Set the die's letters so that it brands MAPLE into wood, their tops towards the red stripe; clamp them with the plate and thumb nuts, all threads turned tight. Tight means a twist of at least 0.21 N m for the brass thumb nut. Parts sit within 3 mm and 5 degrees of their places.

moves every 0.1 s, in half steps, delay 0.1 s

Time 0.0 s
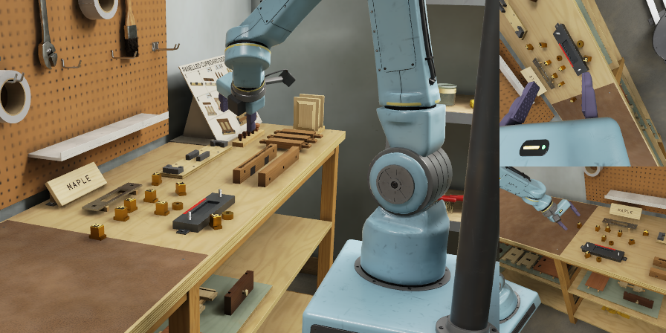C516 R501576580502585553569537438072e554481523

hold
B500496500
B500486500
B500472500
B500459500
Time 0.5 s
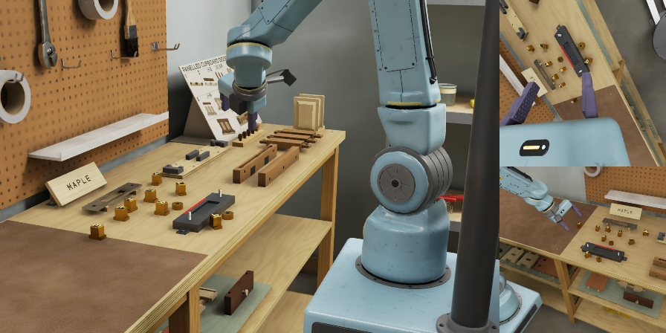C516 R503576586502585553569538438072e557481528

B500450501
B500444501
B500442501
B499444500
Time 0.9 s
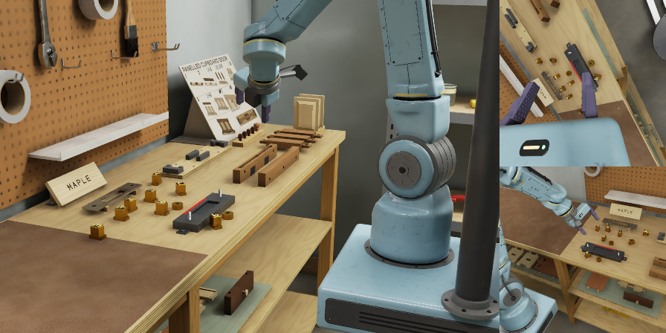C516 R511576608502585553569537438072e565481551

B499451500
B500458501
B500469501
B500483500
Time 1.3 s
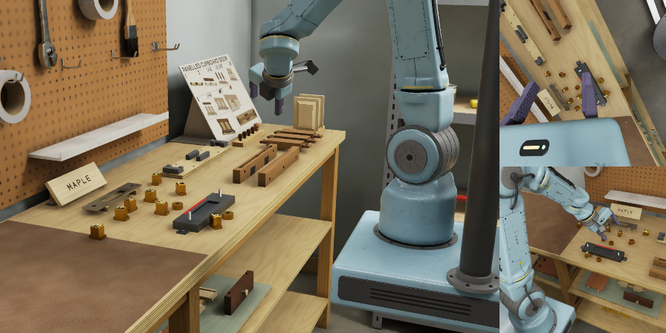C516 R518576626502585553569537438072e572481568

hold
hold
hold
hold
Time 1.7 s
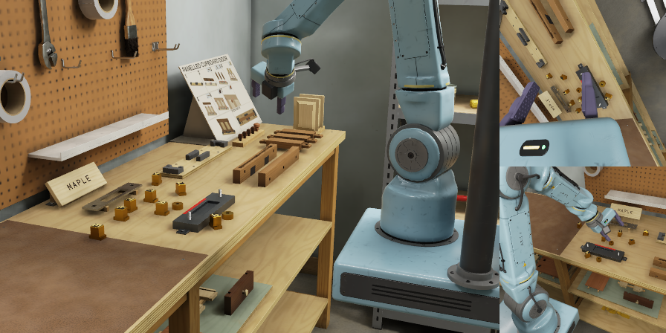C516 R518576626502585553569537438072e572481569

hold
hold
R494500502498506506460
R486502505495516514460
R469508510488536529460
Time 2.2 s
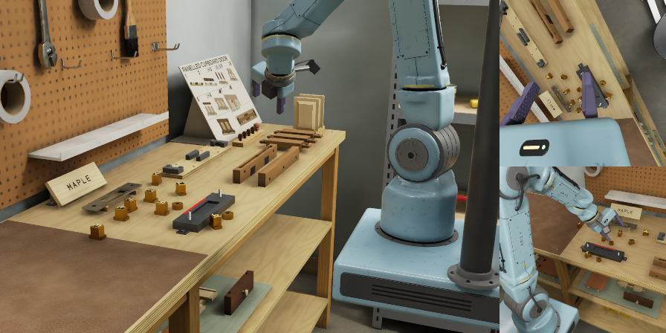C516 R517576627501585552565539435067e571481570

R453514513482554543469
R445524517477564549500
R439532519473572551500
R439538521469574548500
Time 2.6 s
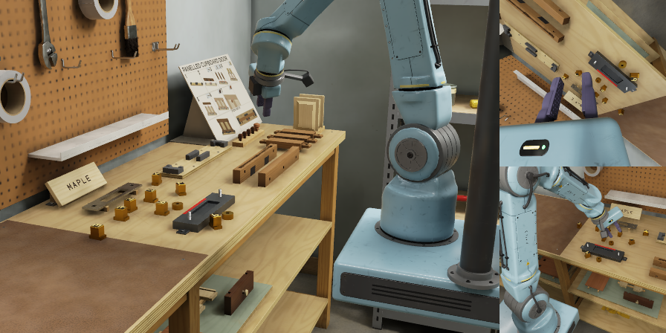C516 R507580630492591541519542411030e564483577

R439538523465574546500
R441536523464576542500
R441534523462574538500
R441536525460574536500
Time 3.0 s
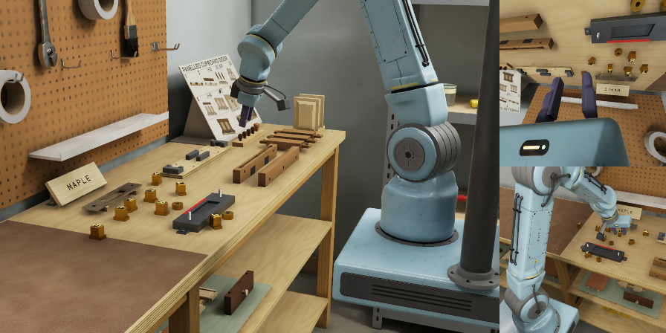C516 R494588635479595524456513411030e555489588

R442536529456576532500
R442536527452576527500
R444536527450576525500
R444538529449574523500
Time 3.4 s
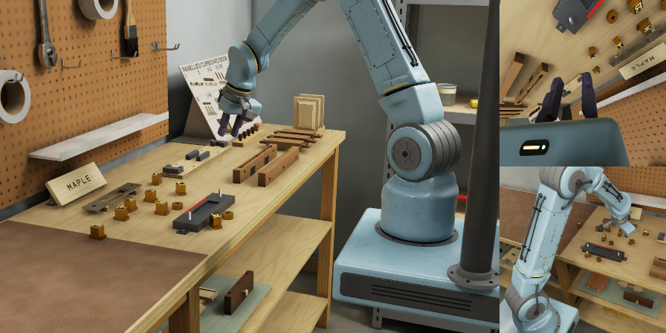C516 R481596641466594508416473453030e548497603

R446538529447572519500
R448540529443570515500
R450540529441568511500
R450542531440568507500
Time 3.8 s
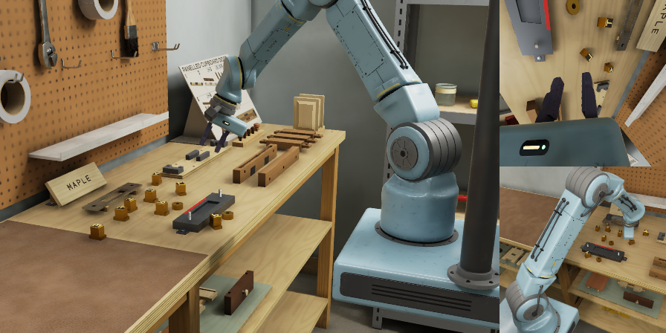C516 R469605648454588492412456518030e542509616

R450542529438566504500e473568555
R452544525438562502500
R456546526440558501500
R465546520450546499500
